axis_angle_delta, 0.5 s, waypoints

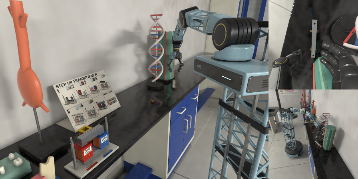R -66 -911 162, 0 0 -100, 92 -38 0, 51, tips 0 -39 176, 30 37 178, 0 36 178, -30 37 178. Base. Camera 631 738 594, -17 -93 -34, -98 18 -2

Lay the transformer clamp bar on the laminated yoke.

position: 0.2 0.0 -6.8; rotation: 0.11 -0.02 0.99 0.5; gripper: 5.2; thumb: 0.0 -0.1 0.0; index: 0.0 0.0 0.0; middle: 0.0 0.0 0.0; ring: 0.0 0.0 0.0
